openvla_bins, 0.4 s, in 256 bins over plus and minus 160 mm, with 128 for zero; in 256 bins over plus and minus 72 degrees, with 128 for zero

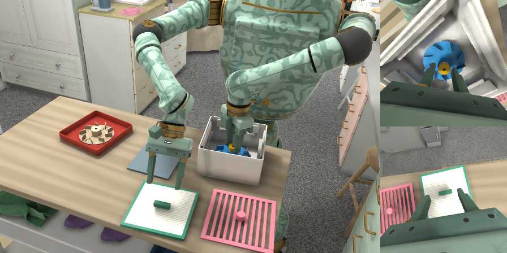R -68 143 869, -16 99 7, -97 -17 19, 65. L 134 56 1047, -4 83 55, 42 51 -75, 39. Base. Camera 693, 3 -83 -56

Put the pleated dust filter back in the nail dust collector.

127 140 132 128 128 128 151 127 128 128 130 91 104 90 128 128 128
